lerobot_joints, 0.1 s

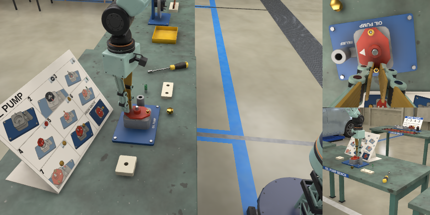R joints 1 51 86 0 42 15, 915 -20 92, 0 0 -100, 28 96 0, 13. Torso joints 153. Camera 714 712 691, 7 -77 -63, -99 -10 2
{"j1.pos": 1.2, "j2.pos": 51.5, "j3.pos": 86.5, "j4.pos": -0.3, "j5.pos": 41.9, "j6.pos": 15.0, "grip.pos": 8, "t1.pos": 152.6}

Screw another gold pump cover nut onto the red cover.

{"j1.pos": 1.2, "j2.pos": 51.5, "j3.pos": 86.5, "j4.pos": -0.3, "j5.pos": 41.8, "j6.pos": -5.0, "grip.pos": 8, "t1.pos": 152.6}
